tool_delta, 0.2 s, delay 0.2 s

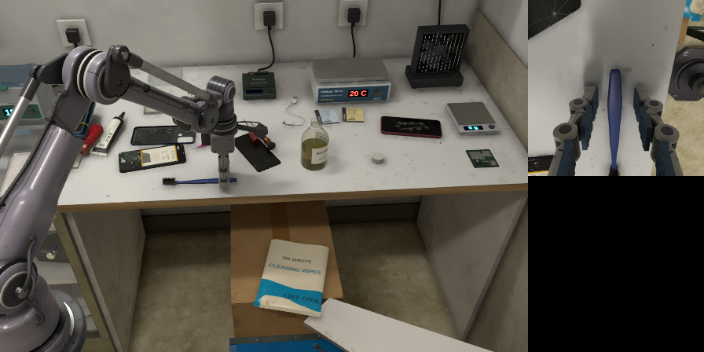R -108 836 936, -4 100 0, 4 0 -100, 36. Camera 1618, -1 67 74, 100 2 0

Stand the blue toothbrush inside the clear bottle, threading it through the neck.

R500500505
